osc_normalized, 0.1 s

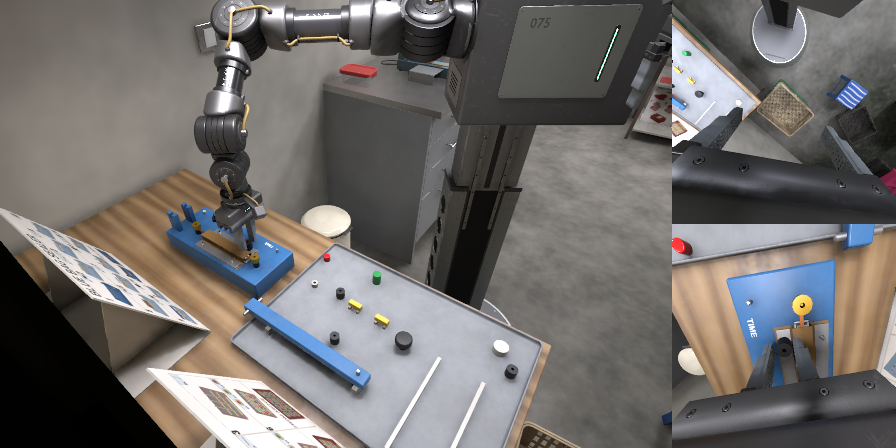R 232 -661 88, 0 0 -100, 88 -48 0, 26. L 296 112 466, 0 0 -100, 0 100 0, 110. Camera 922 -393 714, -77 -5 -64, -5 100 -2

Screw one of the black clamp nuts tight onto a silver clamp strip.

[0.000, 0.000, 0.000, 0.000, 0.000, 0.008, 0.74, 0.000, 0.000, 0.000, 0.000, 0.000, 0.000, -1.00]
